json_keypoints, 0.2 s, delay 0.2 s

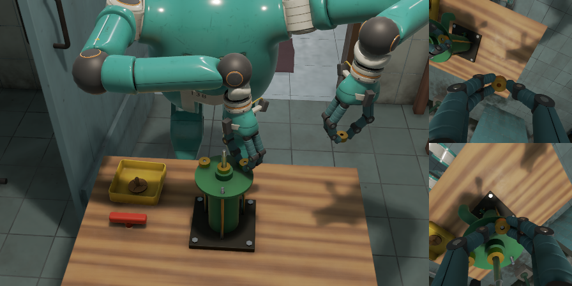R 478 59 200, 11 11 -99, 74 66 15, 16, tips 0 -16 145, 12 17 146, -12 17 146. L 504 266 301, 4 -14 -99, -24 96 -14, 15, tips 0 16 145, 12 -16 145, -12 -16 145. Base. Camera 1347 -26 1049, -74 1 -67, 3 100 -1
{"right": {"points": [464.7, 45.9, 319.1, 464.6, 46.8, 197.8, 490.8, 70.2, 203.1], "thumb": [0.0, -15.8, 144.6], "index": [11.5, 17.1, 146.3], "middle": [-11.5, 16.7, 145.8]}, "left": {"points": [499.3, 282.3, 419.8, 499.6, 282.9, 298.6, 507.9, 249.1, 303.5], "thumb": [0.0, 16.2, 144.6], "index": [11.5, -15.6, 145.2], "middle": [-11.5, -16.5, 145.2]}, "base": [0.0, 0.0, 0.000]}

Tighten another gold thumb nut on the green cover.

{"right": {"points": [459.7, 64.8, 318.0, 467.8, 62.9, 197.8, 487.7, 59.0, 201.0], "thumb": [0.0, 0.3, 137.5], "index": [11.5, 4.1, 141.3], "middle": [-11.5, 3.7, 140.8]}, "left": {"points": [499.3, 282.8, 419.7, 501.3, 276.2, 299.5, 506.1, 256.7, 302.4], "thumb": [0.0, -3.8, 135.5], "index": [11.5, -1.4, 140.0], "middle": [-11.5, 1.3, 137.4]}, "base": [0.1, 0.1, 0.000]}
